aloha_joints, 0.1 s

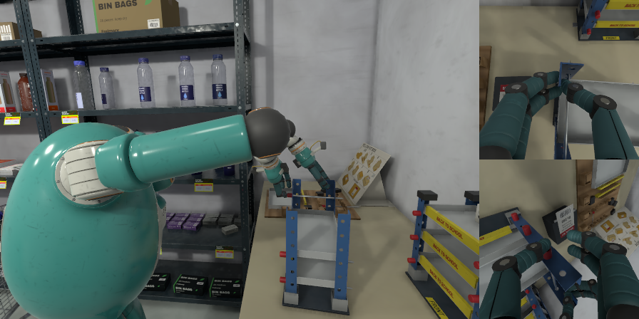R joints 103 48 -89 102 67 -50 39, 567 -6 232, 54 33 -78, 47 65 60, 22, tips 0 -20 146, 12 18 146, -12 19 146. L joints 85 4 -19 49 32 -78 96, 683 -79 253, 50 -32 -81, -54 -84 0, 0, tips 0 7 144, 12 -5 146, -12 -3 145. Torso joints 480. Base. Camera 115 -796 539, 33 92 -21, 94 -35 -3
[1.485, 0.071, -0.338, 0.854, 0.551, -1.360, 1.672, 0.00, 0.000, 0.007, 0.144, 0.012, -0.005, 0.146, -0.012, -0.003, 0.145, 1.802, 0.845, -1.558, 1.777, 1.162, -0.871, 0.688, 0.17, 0.000, -0.020, 0.146, 0.012, 0.018, 0.146, -0.012, 0.019, 0.146, 0.480, 0.000, 0.000, 0.000]

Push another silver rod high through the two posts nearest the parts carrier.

[1.481, 0.073, -0.340, 0.859, 0.553, -1.365, 1.667, 0.00, 0.000, -0.016, 0.130, 0.012, 0.018, 0.132, -0.012, 0.008, 0.140, 1.811, 0.865, -1.583, 1.837, 1.118, -0.869, 0.746, 0.17, 0.000, -0.020, 0.146, 0.012, 0.018, 0.146, -0.012, 0.019, 0.146, 0.479, 0.000, 0.000, 0.000]
